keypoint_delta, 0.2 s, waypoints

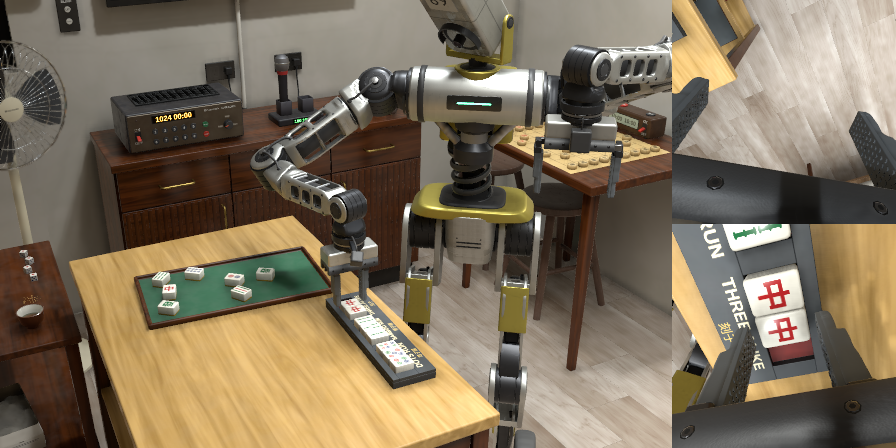R 11 853 1488, 0 100 0, -92 0 -39, 48. L 394 526 1278, 0 100 0, 98 0 -22, 110. Base. Camera 903, -1 42 91, 100 2 0

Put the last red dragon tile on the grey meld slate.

R483490504497500506503500494 L500500500 B500500500
